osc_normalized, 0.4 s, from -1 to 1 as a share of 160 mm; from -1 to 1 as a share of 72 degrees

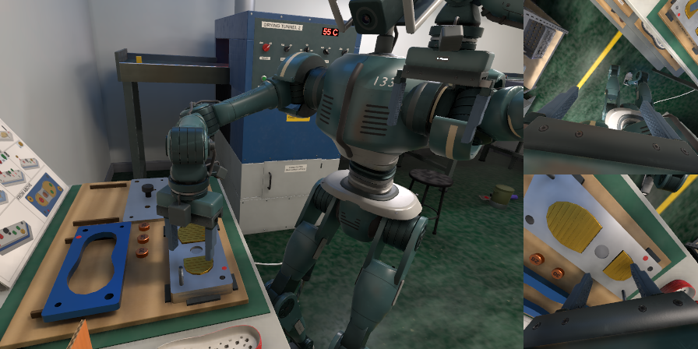R 516 -74 72, 0 -1 -100, -47 88 -1, 68. L 215 193 334, 0 0 -100, 0 -100 0, 110. Base. Camera 772 347 444, -66 -63 -40, -71 70 6

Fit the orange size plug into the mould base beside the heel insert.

[0.060, -0.307, 0.039, 0.001, 0.004, 0.445, 0.28, 0.000, 0.000, 0.000, 0.000, 0.000, 0.000, -1.00, 0.000, 0.000, 0.000]
